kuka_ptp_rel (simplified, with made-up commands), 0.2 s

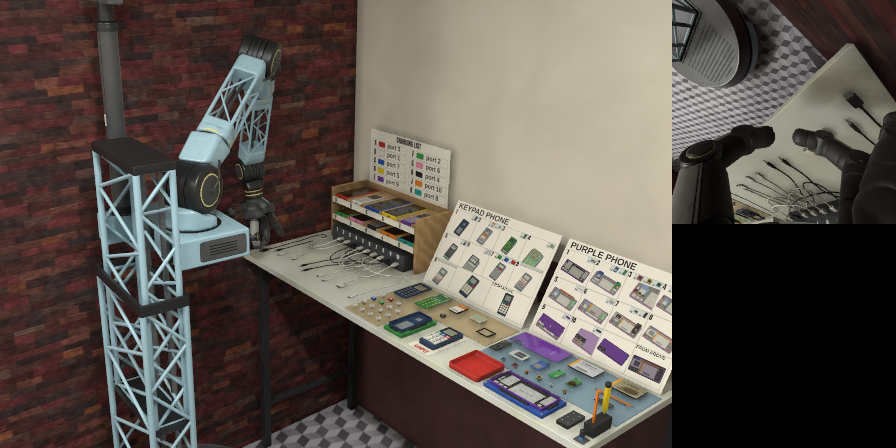R joints -29 48 19 115 -48 34 45, 487 352 62, 5 -20 -98, 75 65 -10, 21, tips 0 -23 158, 30 125 157, 0 21 160, -30 125 157. Torso joints 654. Camera -783 -1841 1063, 55 76 -34, 81 -58 1

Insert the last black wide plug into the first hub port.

PTP_REL {A1 -0.02, A2 0.33, A3 -0.34, A4 -0.03, A5 -0.31, A6 -0.39, A7 0.09}
